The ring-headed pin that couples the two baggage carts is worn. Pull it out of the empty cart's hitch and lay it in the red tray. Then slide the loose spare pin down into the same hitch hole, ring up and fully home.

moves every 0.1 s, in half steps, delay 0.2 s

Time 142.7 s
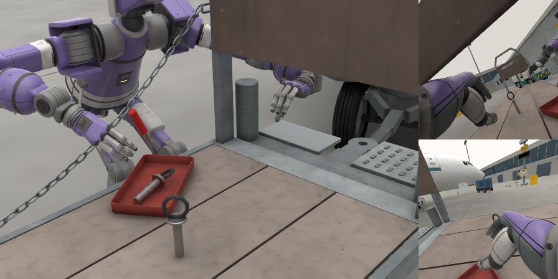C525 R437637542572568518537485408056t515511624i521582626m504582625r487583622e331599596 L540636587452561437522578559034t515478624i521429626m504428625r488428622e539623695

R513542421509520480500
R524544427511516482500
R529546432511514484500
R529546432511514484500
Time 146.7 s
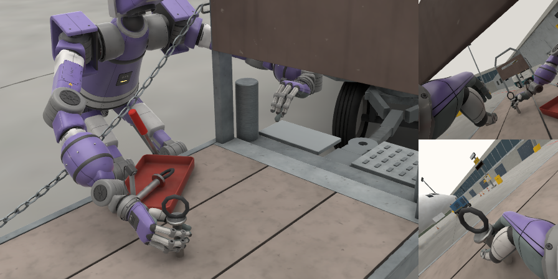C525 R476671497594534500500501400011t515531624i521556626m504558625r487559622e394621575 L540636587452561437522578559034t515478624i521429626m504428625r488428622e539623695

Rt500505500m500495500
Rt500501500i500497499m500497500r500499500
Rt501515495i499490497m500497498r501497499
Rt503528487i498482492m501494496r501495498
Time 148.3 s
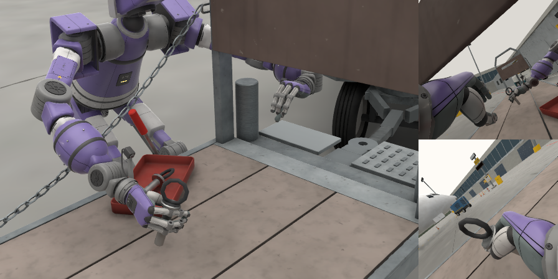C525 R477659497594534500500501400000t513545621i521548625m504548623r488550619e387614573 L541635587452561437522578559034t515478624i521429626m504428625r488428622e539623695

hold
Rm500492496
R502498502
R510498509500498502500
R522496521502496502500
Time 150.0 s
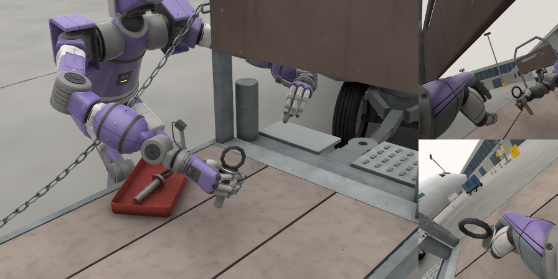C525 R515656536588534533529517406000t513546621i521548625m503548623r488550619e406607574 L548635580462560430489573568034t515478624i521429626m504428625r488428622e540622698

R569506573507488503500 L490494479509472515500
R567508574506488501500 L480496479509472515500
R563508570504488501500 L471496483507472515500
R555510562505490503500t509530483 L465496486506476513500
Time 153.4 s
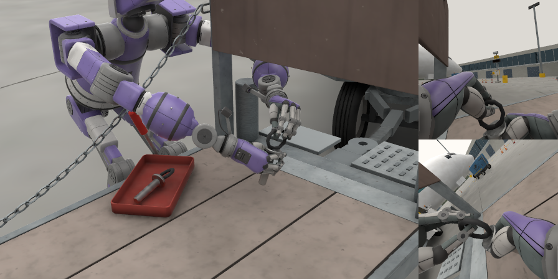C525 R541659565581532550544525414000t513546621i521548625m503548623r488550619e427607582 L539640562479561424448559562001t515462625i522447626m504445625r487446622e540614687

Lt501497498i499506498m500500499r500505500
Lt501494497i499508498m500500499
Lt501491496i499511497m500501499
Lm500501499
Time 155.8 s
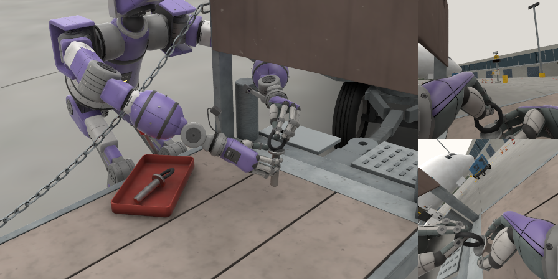C525 R530655560580532550544525414047t515515624i521577625m504577625r488578622e416603577 L539640562479561424448559562000t513463625i521452625m504448624r487453622e540614687

R404476498501494494500 L561488548504496497500
R403476502501494494500 L573488561504494497500t504490497
R403478504501494496500 L584486567504494497500t504489497
R414480507501494496500 L584486567504494497500t504488496
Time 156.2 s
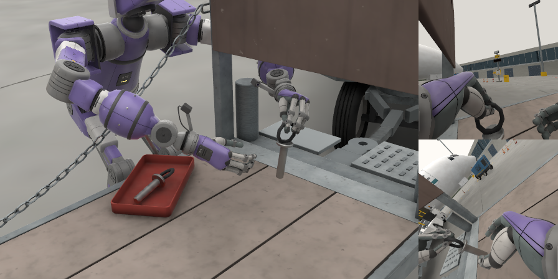C525 R510650558580529553547523415046t515516624i521577625m504577625r488578622e396599572 L551638571482563424448559561000t513463625i521452625m504448624r487453622e542611696

R424484505499494496500 L587486570504494497500i500502499m500501500
R448488503 L585488571503494495500t504487496
R468492501 L585490573505494495500t504486496i500504499
R486496502502498500500 L582494575505494495500
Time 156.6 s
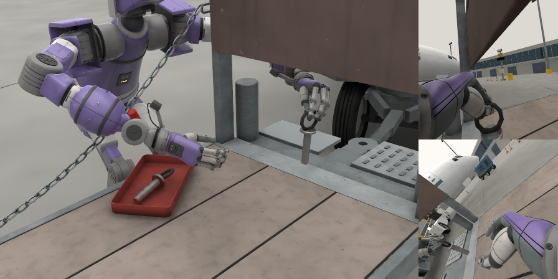C525 R495646559579527555550522417046t515516624i521577625m504577625r488578622e382594571 L569635586487565425446559560000t513462624i521452625m504449624r487453622e543608707

R494500501 L578492576505492495500
L579496582505492495500i499506498e496498545
L573496581505492495500
L571502581507490495500
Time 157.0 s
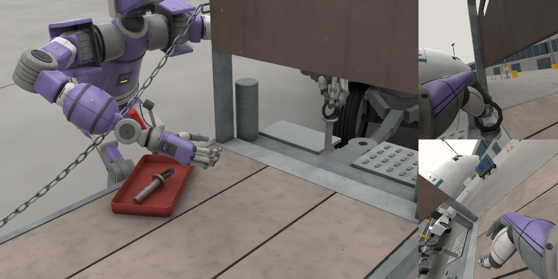C525 R493645559579526556551523417046t515516624i521577625m504577625r488578622e381592572 L586634602493568427446559560000t514459624i521450626m504449624r487453622e543606717

L568500580507488495500t504488496
L567506582509488492500
L564510580509488490500
L562514577510484490500
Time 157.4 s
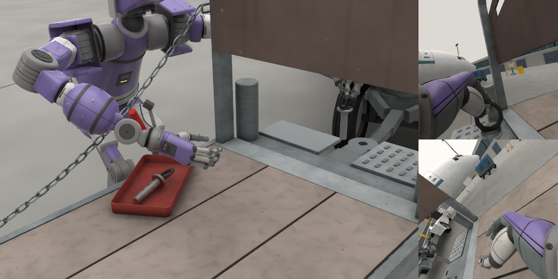C525 R493646559579526556551523417046t515516624i521577625m504577625r488578622e381592572 L601635620502572430443558559000t514459624i521450626m504449624r487453622e541605725

L562518577512482490500
L557518573512482488500
L557524573512482488500
L547532561510484490500
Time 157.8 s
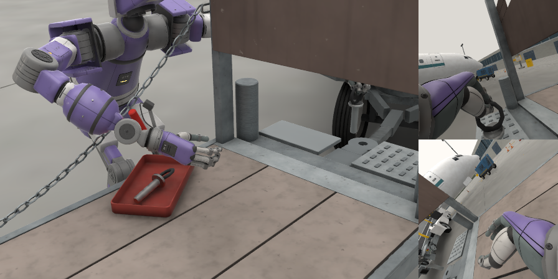C525 R493646559579526556551523417046t515516624i521577625m504577625r488578622e381592572 L614639636515576437441558556000t514459624i521450626m504449624r487453622e540605730

L534542545507488493500
L518540523
L508528509502498500500
L502514502
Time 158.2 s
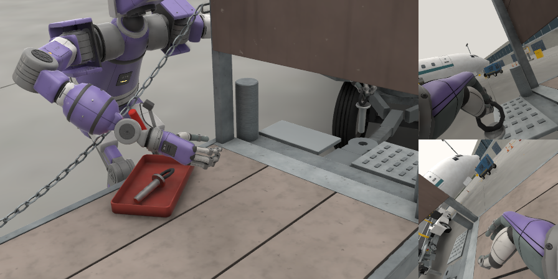C525 R493646559579526556551523417046t515516624i521577625m504577625r488578622e381592572 L622647647524578443439558554000t514459624i521450626m504449624r487453622e539608731

L498506500
hold
R500500500
hold
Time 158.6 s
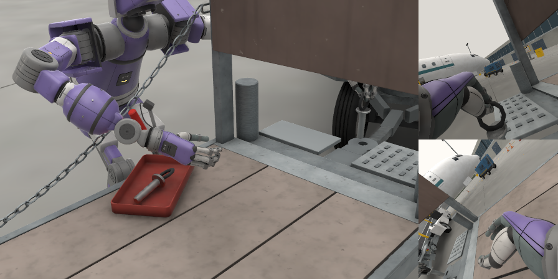C525 R493646559579526556551523417046t515516624i521577625m504577625r488578622e381592572 L622649647524579443439558554000t514459624i521450626m504449624r487453622e539609731

L500498500
hold
Lt505488496i499506498
L500498498
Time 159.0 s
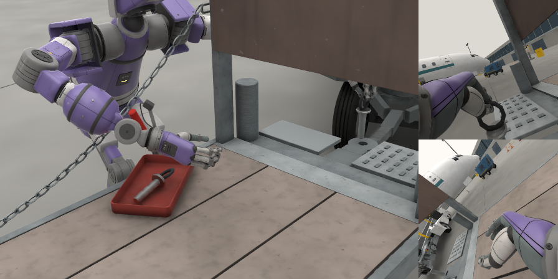C525 R493646559579526556551523417046t515516624i521577625m504577625r488578622e381592572 L622649647524579443439558554000t514459624i521450626m504449624r487453622e539609731

L501500496
L503502493
L505502493
L503500493
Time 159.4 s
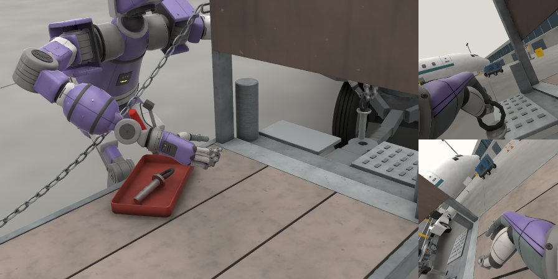C525 R493646559579526556551523417046t515516624i521577625m504577625r488578622e381592572 L622650646524579443439558554000t515459624i521450626m504449624r487453622e540610729

L501500494
hold
hold
Lt504487495
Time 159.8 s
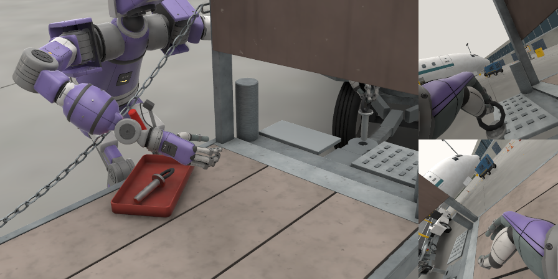C525 R493646559579526556551523417046t515516624i521577625m504577625r488578622e381592572 L623650644524579443439558554000t515459624i521450626m504449624r487453622e540610728

hold
hold
L504506499
L506516499
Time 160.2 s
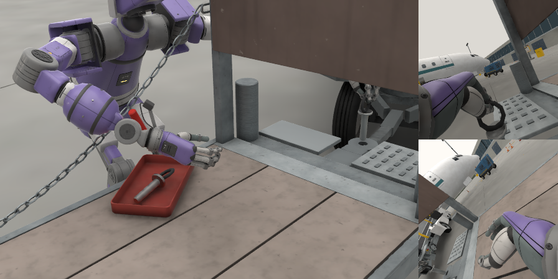C525 R493646559579526556551523417046t515516624i521577625m504577625r488578622e381592572 L623650644524579443439558554000t514459624i521450626m504449624r487453622e540610728

L504526499
L502530500
L500538500
L500546500
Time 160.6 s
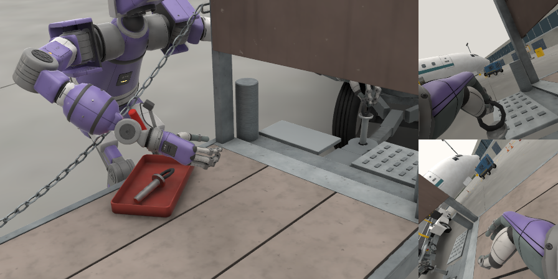C525 R493646559579526556551523417046t515516624i521577625m504577625r488578622e381592572 L624655644524579443439558554000t514459624i521450626m504449624r487453622e540614725

L500552500
L500554500
L498550500
L498548502
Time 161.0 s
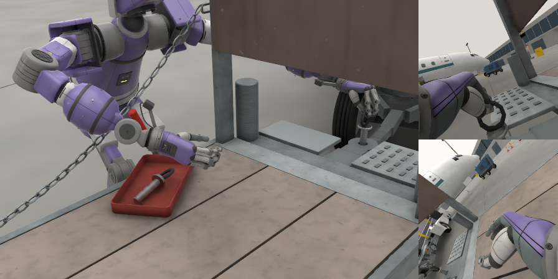C525 R493646559579526556551523417046t515516624i521577625m504577625r488578622e381592572 L624666644524579443439558554000t514459624i521450626m504449624r487453622e539621721

L500544502
L500542502
L499534504
L499524504
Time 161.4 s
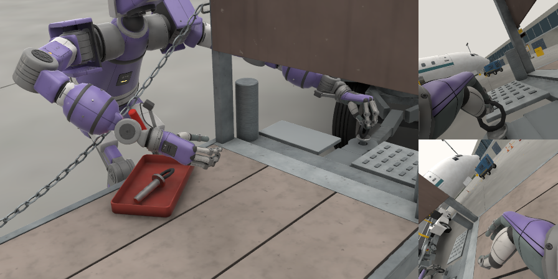C525 R493646559579526556551523417046t515516624i521577625m504577625r488578622e381592572 L624676644524579443439558554000t514459624i521450626m504449624r487453622e538627716

L500512502
hold
Lt503489496m500501500
hold
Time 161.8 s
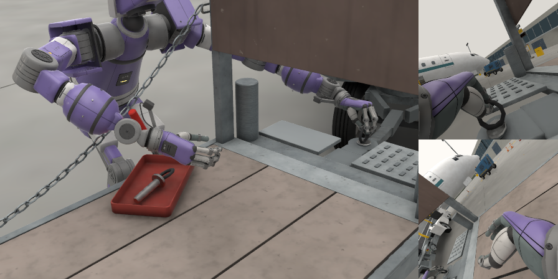C525 R493645559579526556551523417046t515516624i521577625m504577625r488578622e381592572 L624679645524579443439558554000t515458623i521449626m504449624r487453622e537629714

L500498500
Lt503489496m500501499
hold
hold
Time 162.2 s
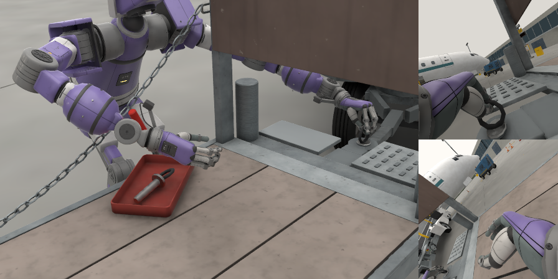C525 R493646559579526556551523417046t515516624i521577625m504577625r488578622e381592572 L624679645524579444439558554000t514458623i521449626m504449624r487453622e537629714

hold
hold
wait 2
Lt503490496
L500500500t501496498i500503499
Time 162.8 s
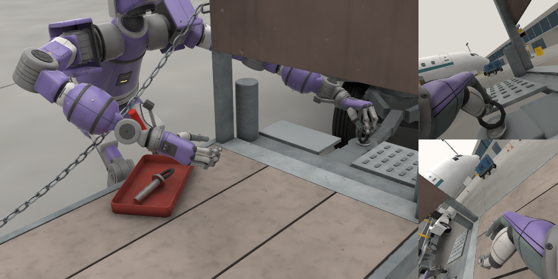C525 R493646559579526556551523417046t515516624i521577625m504577625r488578622e381592572 L624679645524579443439558554000t514458623i521449626m504449624r487453622e537629714

Lt500501500i500499500m500499500
Lt500502500i500498501r500499500
Lt500502500i500497501m500498500r500498500
Lt500502500i500496501m500497500r500497500
Lt501507500i500488501m500492501r500492500
Lt501513501i500487500m500487501r500483500
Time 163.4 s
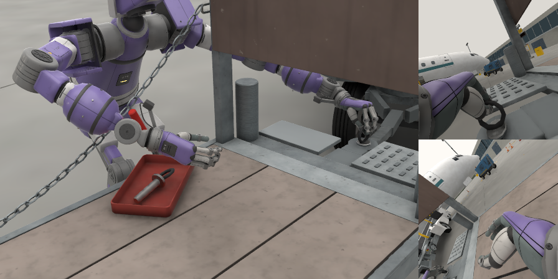C525 R493646559579526556551523417046t515516624i521577625m504577625r488578622e381592572 L624679645524579443439558554000t514460623i521447626m504448624r487452622e537629714

Lt501514501i500486499m500486501
Lt501509501i500488499r500491499
Li500494498r500492500
Li500498499r500495500
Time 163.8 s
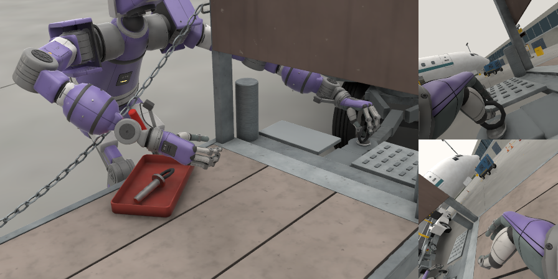C525 R493646559579526556551523417046t515516624i521577625m504577625r488578622e381592572 L624679645524579443439558554024t515473624i521435626m504434625r487436622e537629714

Lm500499500
hold
hold
L499494504t500505500i500495500m500495500r500495500
L496486511
